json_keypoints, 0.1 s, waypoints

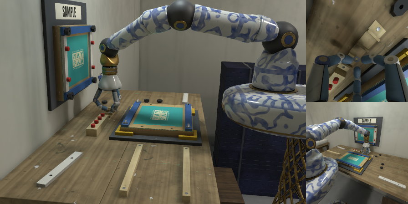R 657 -75 24, -1 0 -100, -99 -16 1, 24, tips 0 -20 132, 17 10 133, -17 10 133. Base. Camera 362 1056 384, 10 -96 -27, -99 -12 3
{"arm": {"points": [658.0, -74.5, 144.0, 678.6, -71.2, 23.8, 635.6, -78.3, 24.2], "thumb": [0.0, -19.7, 132.3], "index": [17.1, 9.7, 132.7], "middle": [-17.2, 10.2, 132.9]}, "base": [0.0, 0.0, 0.000]}

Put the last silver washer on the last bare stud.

{"arm": {"points": [657.6, -74.5, 132.0, 678.8, -71.0, 11.9, 635.4, -78.5, 12.1], "thumb": [0.0, -20.2, 132.6], "index": [17.9, 9.9, 132.7], "middle": [-17.9, 9.5, 132.8]}, "base": [0.1, 0.1, 0.000]}
